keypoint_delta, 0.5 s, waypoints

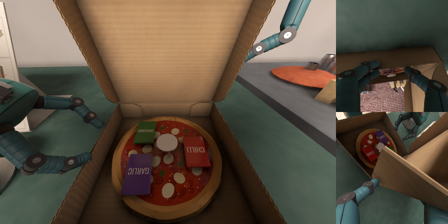R 112 28 239, -57 82 2, -71 -50 50, 56, tips 0 -37 145, 12 36 147, -12 36 147. L -144 168 135, 68 72 14, -2 -16 99, 53, tips 0 36 145, 12 -35 146, -12 -34 146. Base. Head -1 38. Camera 233, 0 62 79, 100 0 0

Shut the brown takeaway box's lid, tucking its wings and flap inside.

R498529448502500515498499483t500501500i500498499m500498500 L497505500499500507497505495t500500500i500500500m500486501 B499501500
